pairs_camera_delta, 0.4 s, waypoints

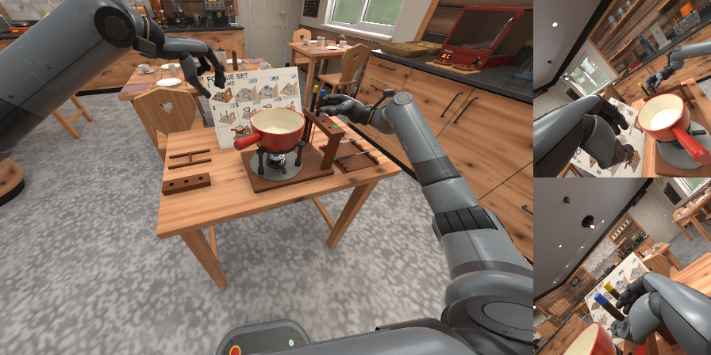R 192 -247 620, -99 11 4, -6 -75 66, 20, tips 16 28 123, 25 65 124, 6 65 125, -13 40 66. L -139 -232 456, 23 49 84, -63 74 -25, 26, tips 17 -25 123, 25 -68 125, 6 -68 124, -13 -40 67. Base. Camera 1287, 0 -70 -71

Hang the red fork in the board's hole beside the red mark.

R: position x=+67 y=-1 z=-17 rotation rx=+2.4 ry=+3.5 rz=-6.6 grip=+6 thumb thumb_x=+0 thumb_y=-3 thumb_z=+0 index index_x=+0 index_y=+4 index_z=+0 middle middle_x=+0 middle_y=+3 middle_z=-1 ring ring_x=+0 ring_y=+0 ring_z=+0 | L: position x=+0 y=+0 z=+0 rotation rx=-0.1 ry=-0.1 rz=+0.0 grip=-1 thumb thumb_x=+0 thumb_y=+0 thumb_z=+0 index index_x=+0 index_y=+0 index_z=+0 middle middle_x=+0 middle_y=+0 middle_z=+0 ring ring_x=+0 ring_y=+0 ring_z=+0 | base forward=+0 left=+0 turn_left=+0.0
